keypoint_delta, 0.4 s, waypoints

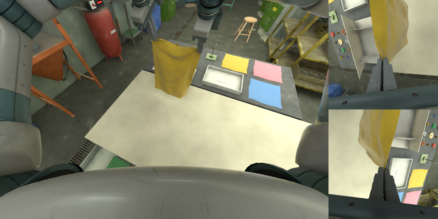R 162 274 490, 18 90 39, 38 -43 82, 3. L -49 275 596, 18 90 39, -40 43 -81, 3. Base. Head 0 58. Camera 1561, 0 85 53, 100 0 0

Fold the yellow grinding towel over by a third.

R559461519513487527509487517 L555461515514486527509486518 B500500499 E497497
